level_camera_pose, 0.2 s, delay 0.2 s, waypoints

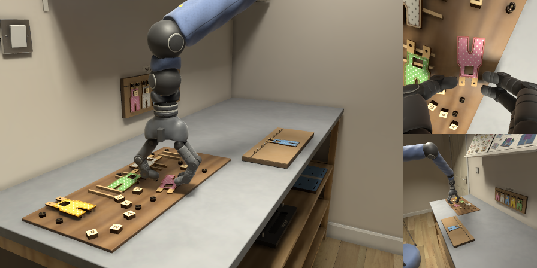R -86 385 878, 0 100 0, 97 0 -23, 46, tips 0 -35 158, 15 33 160, -15 33 160. Base. Camera 418, 0 28 96, 100 -1 0
R479596470500600500597500477046t500500500i500500500m500500500 B500500500

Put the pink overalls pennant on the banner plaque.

R478601470500600500597500477045
